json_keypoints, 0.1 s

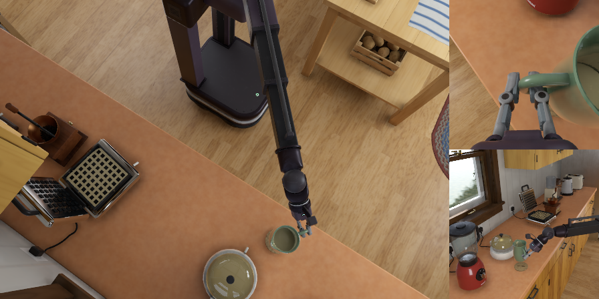R 740 -743 138, 63 -50 -59, -59 -80 4, 10. Camera 558 -941 1319, -16 24 -96, 84 54 -1
{"arm": {"points": [663.8, -683.0, 209.3, 748.6, -730.5, 137.4, 730.8, -754.6, 138.6]}}

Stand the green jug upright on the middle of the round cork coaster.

{"arm": {"points": [663.6, -681.6, 182.8, 745.6, -734.5, 112.3, 733.8, -750.6, 113.4]}}
